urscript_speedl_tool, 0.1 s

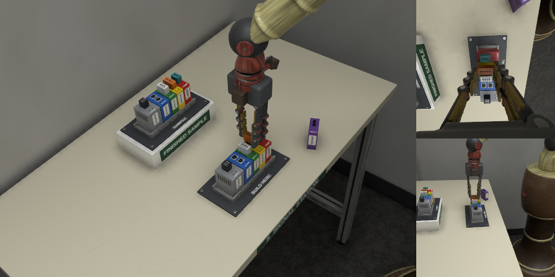R 35 841 820, 0 100 0, 76 0 -65, 33. Camera 1842, -6 72 69, 100 8 0

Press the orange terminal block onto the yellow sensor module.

speedl(in_tool([0.003, 0.002, 0.011, 0.00, 0.00, 0.00]), a=5)
rq_move(206)
